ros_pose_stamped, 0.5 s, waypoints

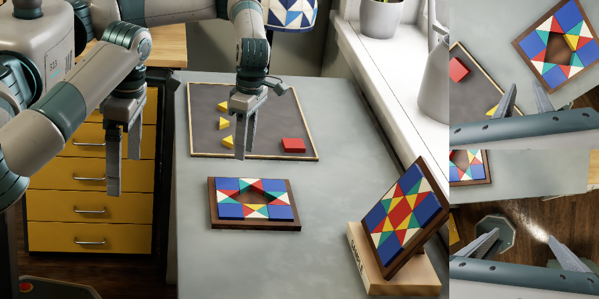R 380 -352 227, 0 0 -100, 0 -100 0, 128. L 567 81 71, 1 0 -100, -28 -96 0, 41. Camera 707 -1547 967, -10 87 -48, 98 16 8
right_pose: {position: {x: 0.3804, y: -0.3522, z: 0.2273}, orientation: {x: -1.000, y: 0.001, z: 0.001, w: 0.001}}
right_gripper: {position: 0.1280}
left_pose: {position: {x: 0.5675, y: 0.0810, z: 0.0705}, orientation: {x: 0.990, y: -0.139, z: 0.005, w: 0.001}}
left_gripper: {position: 0.0405}

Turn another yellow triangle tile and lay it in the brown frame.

right_pose: {position: {x: 0.3804, y: -0.3518, z: 0.2273}, orientation: {x: -1.000, y: 0.001, z: 0.001, w: 0.000}}
left_pose: {position: {x: 0.5055, y: 0.2840, z: 0.0695}, orientation: {x: 0.903, y: -0.430, z: 0.000, w: -0.001}}
